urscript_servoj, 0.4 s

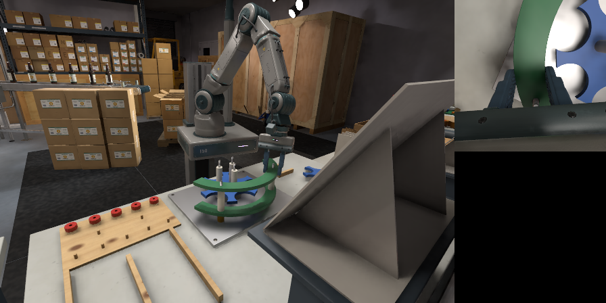R joints -36 30 -25 120 2 26 58, 509 77 134, 16 -16 -98, -71 -70 0, 38. Torso joints 561. Base. Camera 1098 -338 470, -86 36 -36, 38 93 2
servoj([-0.6203, 0.5177, -0.4301, 2.0945, 0.0379, 0.4532, 1.0102])
rq_move(168)
set_torso([0.561])
set_base([0.000, 0.000, 0.0000])

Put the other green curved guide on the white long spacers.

servoj([-0.6175, 0.5178, -0.4293, 2.0949, 0.0378, 0.4523, 1.0081])
rq_move(133)
